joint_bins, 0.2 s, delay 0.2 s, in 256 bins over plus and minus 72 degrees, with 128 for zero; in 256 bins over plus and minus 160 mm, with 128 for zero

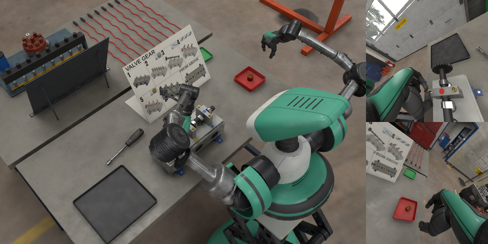R joints 114 87 -80 114 -103 86 -140, 473 -400 250, 0 0 -100, 97 -25 0, 23, tips 15 21 125, 15 73 125, 6 44 74, -10 40 66, -21 39 59. L joints 144 27 -132 106 122 -105 172, 414 192 170, 0 1 -100, 44 -90 -1, 0, tips 18 -35 106, 19 -56 108, 7 -45 63, -10 -43 56, -22 -42 51. Torso joints 226. Base. Camera -263 698 1404, 47 -38 -80, -65 -76 -2

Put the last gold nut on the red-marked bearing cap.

128 128 128 128 128 128 128 60 128 128 128 128 128 128 128 128 128 128 128 128 128 128 128 128 128 128 128 128 128 128 0 128 128 128 128 128 128 128 128 128 128 128 128 128 128 128 128 128 128 128
